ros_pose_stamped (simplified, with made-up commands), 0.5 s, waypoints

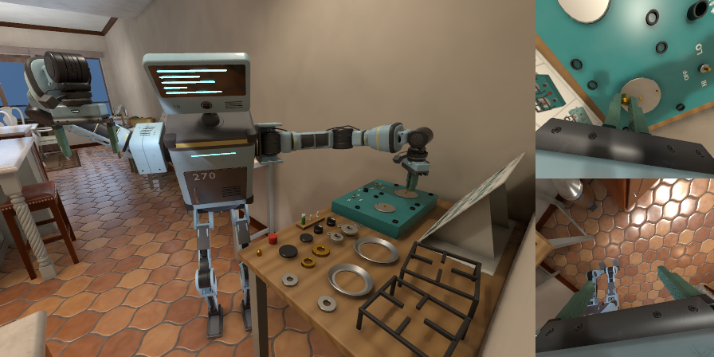R 374 -325 1196, 0 0 -100, 0 -100 0, 110. L 347 776 951, -4 5 -100, -97 24 5, 14. Base. Camera 1112 23 1343, -92 19 -35, 21 98 -2
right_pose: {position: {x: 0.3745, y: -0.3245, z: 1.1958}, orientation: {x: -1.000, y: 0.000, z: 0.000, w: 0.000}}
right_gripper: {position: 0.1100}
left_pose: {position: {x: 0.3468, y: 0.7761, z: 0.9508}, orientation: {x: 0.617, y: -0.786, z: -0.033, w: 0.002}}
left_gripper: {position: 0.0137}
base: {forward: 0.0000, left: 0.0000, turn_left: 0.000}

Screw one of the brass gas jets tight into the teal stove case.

left_pose: {position: {x: 0.3306, y: 0.7836, z: 0.9508}, orientation: {x: 0.900, y: -0.437, z: -0.016, w: -0.005}}
left_gripper: {position: 0.0001}
base: {forward: 0.0000, left: 0.0001, turn_left: 0.000}
